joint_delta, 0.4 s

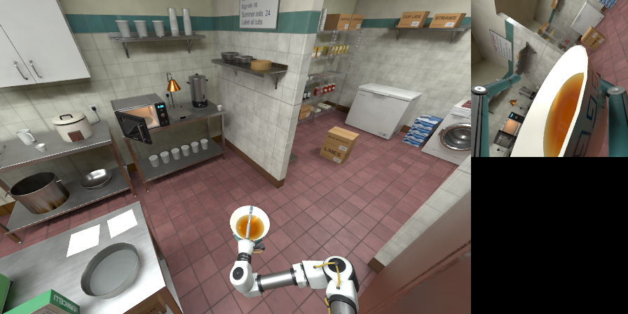R joints 85 31 -116 116 -14 -101 -66, 692 -83 161, 98 -19 -4, -4 1 -100, 140, tips 0 -76 199, 65 38 199, -66 38 199. Torso joints 323. Base. Head 0 36. Camera 116 -6 984, 81 0 -59, 0 -100 0

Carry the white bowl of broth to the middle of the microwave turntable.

R501501502502504500498485t500499500i496496501m505495502 B528484509
